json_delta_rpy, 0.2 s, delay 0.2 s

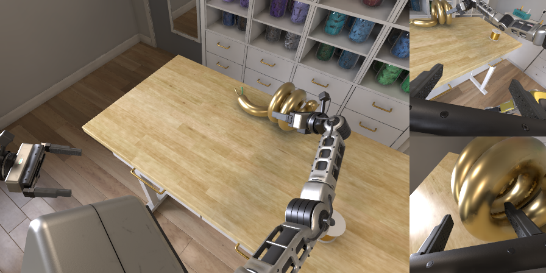R 621 -554 98, 80 36 -48, 21 -92 -33, 85. L 410 106 228, -5 -94 -35, -100 4 3, 110. Camera 33 -189 780, 61 -7 -79, -15 -99 -2

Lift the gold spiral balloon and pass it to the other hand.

{"right": {"position": {"x": 0.1, "y": 0.0, "z": 0.0}}}
